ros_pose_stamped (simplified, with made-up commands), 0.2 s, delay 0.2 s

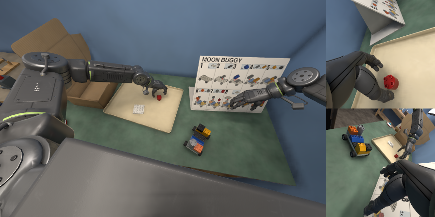R 469 -289 138, 0 0 -100, -11 99 0, 80, tips 13 -7 104, 18 85 106, 3 85 106, -11 86 102, -23 82 89. L 527 136 47, 0 1 -100, -59 81 1, 58, tips 13 -4 104, 20 -75 105, 5 -75 105, -9 -34 55, -18 -33 50. Camera 120 15 581, 50 12 -86, 23 -97 0
right_pose: {position: {x: 0.4687, y: -0.2889, z: 0.1383}, orientation: {x: -0.057, y: 0.998, z: -0.001, w: 0.000}}
right_gripper: {position: 0.0798}
right_thumb: {thumb_x: 0.0131, thumb_y: -0.0071, thumb_z: 0.1043}
right_index: {index_x: 0.0177, index_y: 0.0853, index_z: 0.1055}
right_middle: {middle_x: 0.0032, middle_y: 0.0853, middle_z: 0.1057}
right_ring: {ring_x: -0.0106, ring_y: 0.0858, ring_z: 0.1022}
right_little: {little_x: -0.0226, little_y: 0.0824, little_z: 0.0886}
left_pose: {position: {x: 0.5271, y: 0.1358, z: 0.0471}, orientation: {x: 0.308, y: -0.952, z: -0.003, w: 0.000}}
left_gripper: {position: 0.0578}
left_thumb: {thumb_x: 0.0125, thumb_y: -0.0042, thumb_z: 0.1045}
left_index: {index_x: 0.0199, index_y: -0.0747, index_z: 0.1053}
left_middle: {middle_x: 0.0053, middle_y: -0.0745, middle_z: 0.1051}
left_ring: {ring_x: -0.0086, ring_y: -0.0341, ring_z: 0.0555}
left_little: {little_x: -0.0175, little_y: -0.0328, little_z: 0.0500}

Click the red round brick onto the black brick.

right_pose: {position: {x: 0.4686, y: -0.2891, z: 0.1383}, orientation: {x: -0.057, y: 0.998, z: -0.001, w: 0.000}}
right_gripper: {position: 0.0800}
right_thumb: {thumb_x: 0.0131, thumb_y: -0.0073, thumb_z: 0.1046}
right_index: {index_x: 0.0177, index_y: 0.0860, index_z: 0.1055}
right_middle: {middle_x: 0.0032, middle_y: 0.0855, middle_z: 0.1057}
right_ring: {ring_x: -0.0107, ring_y: 0.0860, ring_z: 0.1022}
right_little: {little_x: -0.0233, little_y: 0.0853, little_z: 0.0868}
left_pose: {position: {x: 0.5249, y: 0.1360, z: 0.0274}, orientation: {x: 0.303, y: -0.953, z: 0.001, w: 0.001}}
left_gripper: {position: 0.0433}
left_thumb: {thumb_x: 0.0126, thumb_y: -0.0114, thumb_z: 0.1045}
left_index: {index_x: 0.0199, index_y: -0.0660, index_z: 0.1053}
left_middle: {middle_x: 0.0053, middle_y: -0.0659, middle_z: 0.1051}
left_ring: {ring_x: -0.0086, ring_y: -0.0342, ring_z: 0.0556}
left_little: {little_x: -0.0172, little_y: -0.0328, little_z: 0.0502}
